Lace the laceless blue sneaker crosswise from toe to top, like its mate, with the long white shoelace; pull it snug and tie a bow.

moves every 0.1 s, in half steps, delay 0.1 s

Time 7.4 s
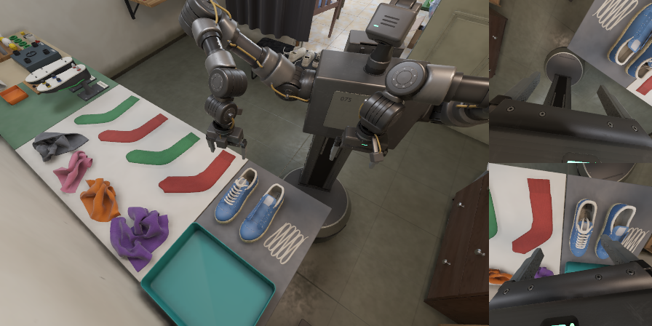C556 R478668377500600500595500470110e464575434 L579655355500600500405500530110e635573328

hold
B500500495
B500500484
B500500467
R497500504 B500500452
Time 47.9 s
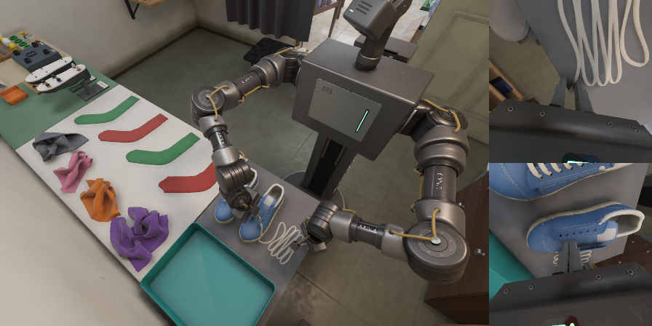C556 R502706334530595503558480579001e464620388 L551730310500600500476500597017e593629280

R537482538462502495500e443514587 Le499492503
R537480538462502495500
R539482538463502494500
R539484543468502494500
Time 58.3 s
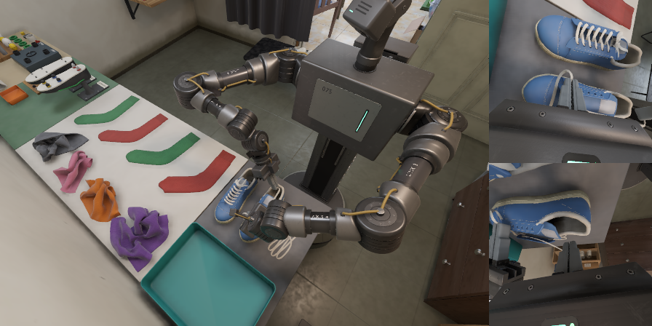C556 R522699357536584459560513579001e446628418 L494711334477584549558471576007e570630295

hold
hold
L502496499
L501494497
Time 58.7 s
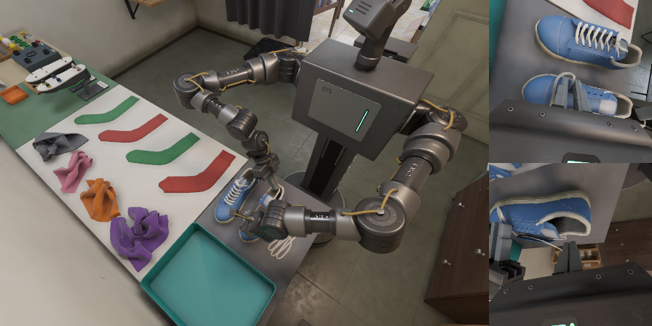C556 R522699357536584459559513579001e446628418 L494711334477584549558471576011e570630295

L502490495
L504486494496502497500
L506484490494504492512
L508484489488506486500
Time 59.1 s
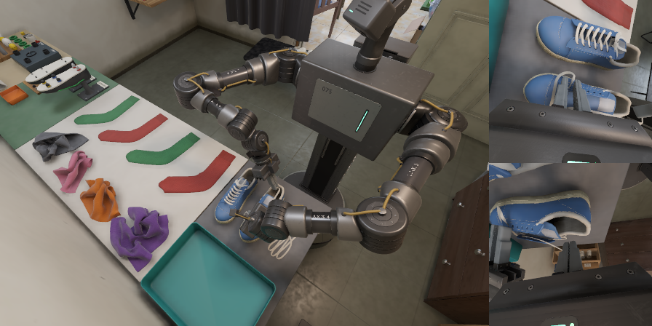C556 R522699357536584459559513579001e446628418 L494710334478584549558471576011e570629295

L513488489486506480500
L513492491481508476500
L517498489481510476500
L519500488482510478500
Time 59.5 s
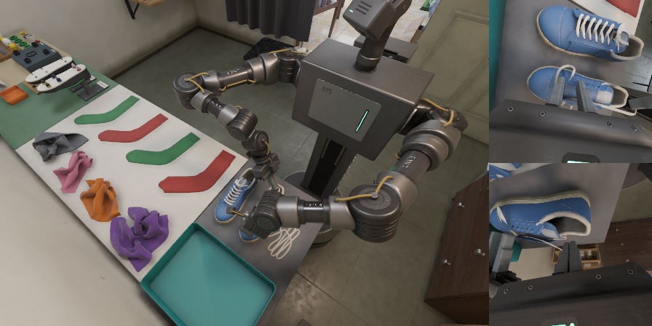C556 R522699357536584459560513579001e446628418 L497707331490590542558471576023e564622301

L521504487486508480500
L518510491488504486500
L515516495494502492500
L514520497
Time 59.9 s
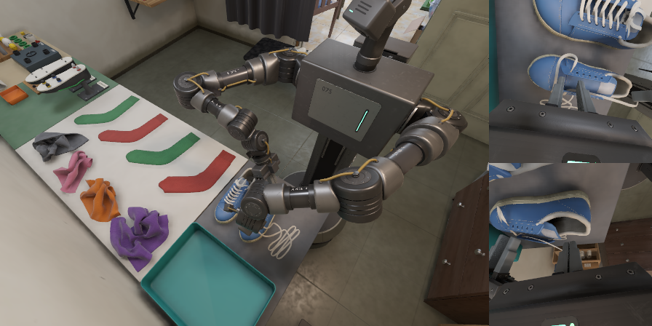C556 R522699357536584459560513579001e446628418 L500708329504594533558471576023e558619310

L509522500
L504520504
L497514508
L492508511
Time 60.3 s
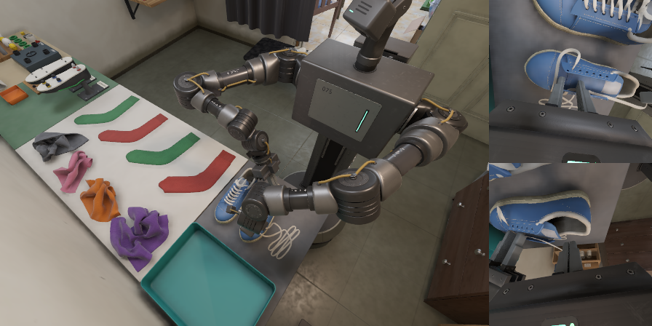C556 R522699357536584459559513579001e446628418 L502712329506595532558471576023e558621309

L489502510
L489500510
L490500507
L492502506
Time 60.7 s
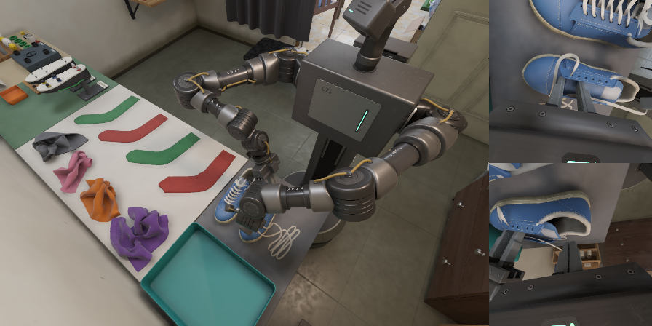C556 R522699357536584459560513579001e446628418 L500713331506595532558471576023e556622312

hold
hold
hold
hold
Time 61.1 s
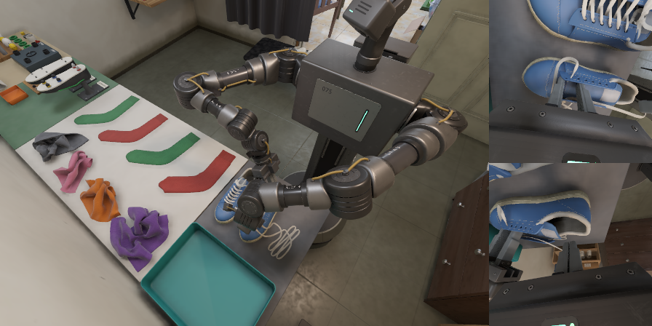C556 R522699357536584459560513579001e446628418 L499713332506595532558471576023e555623313

hold
hold
L500498500500500500476
hold
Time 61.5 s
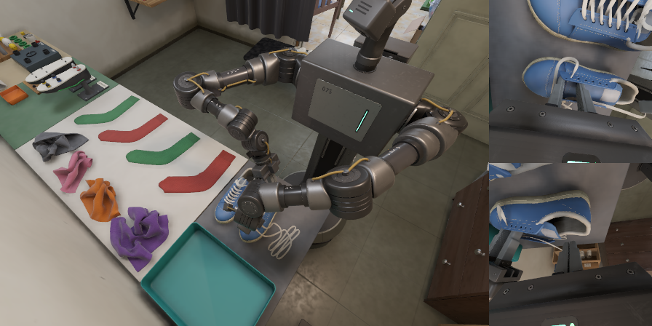C556 R522699357536584459559513579001e446628418 L499713332506595532558471576023e555623313

hold
L500500500
hold
hold
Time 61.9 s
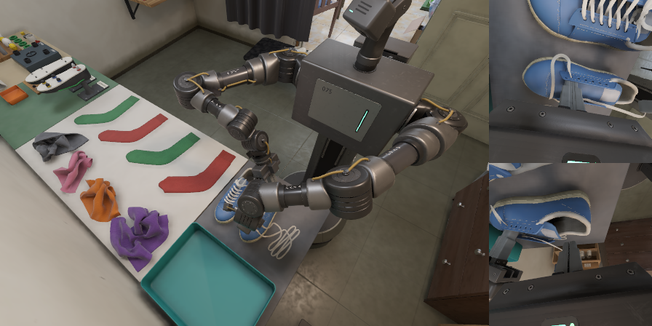C556 R522699357536584459560513579001e446628418 L499713332506595532558471576000e555623313

hold
hold
hold
L499500498
hold
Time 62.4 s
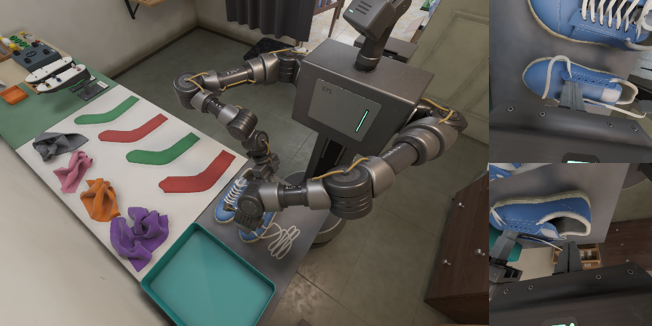C556 R522699357536584459560513579001e446628418 L499713332506595532558471576000e555623313

hold
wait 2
L501500497
L504500496
L511498490
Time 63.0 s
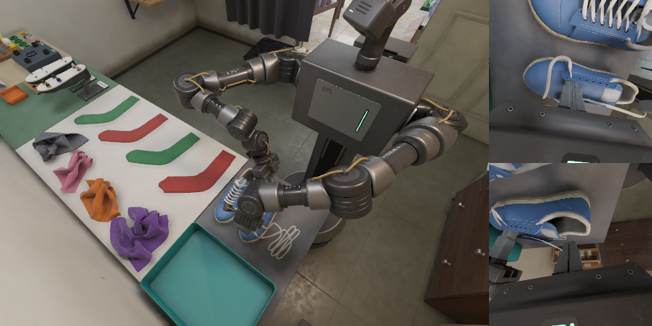C556 R522699357536584459560513579001e446628418 L499713332506595532558471576000e555623313

L517494485
L520488481e517476480
L516478483e515472486
L513462482e514468488
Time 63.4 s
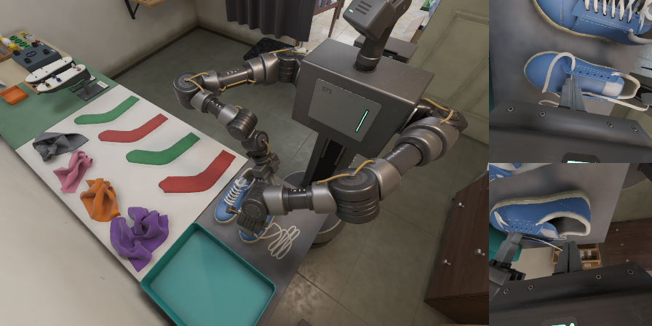C556 R522699357536584459559513579001e446628418 L502712329506595532558471576000e557621310

L513446482
L514428475
L521420471
L523420470
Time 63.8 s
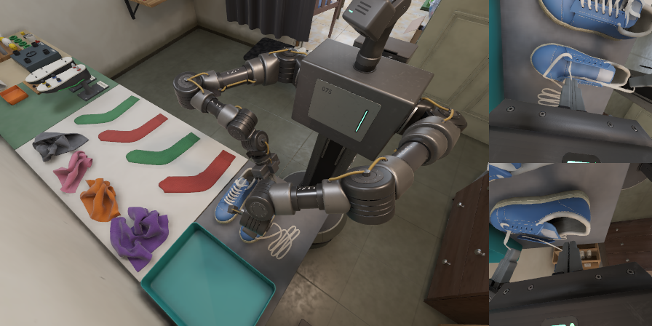C556 R522699357536584459559513579001e446628418 L505701325506595532558471576000e561613306

L520434477
L513456485499500498500
L505480493
hold
